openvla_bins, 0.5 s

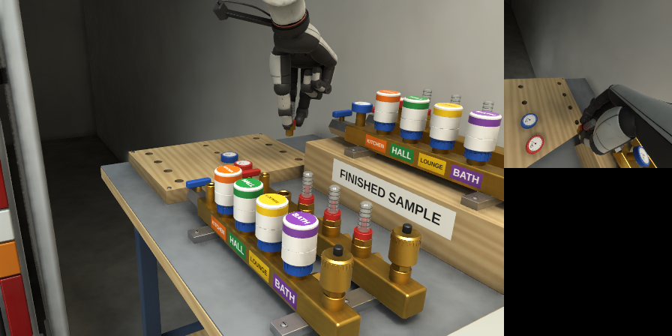R 78 -102 889, -1 94 35, 42 -31 85, 11, tips 22 51 176, 34 84 178, 8 82 177, -14 61 79, -31 59 72. Base. Camera 1202, 2 -94 -34

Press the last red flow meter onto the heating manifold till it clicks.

102 157 45 128 128 128 0 129 131 126 128 126 128 128 126 127 128 128 128 128 128 128 128 128 128
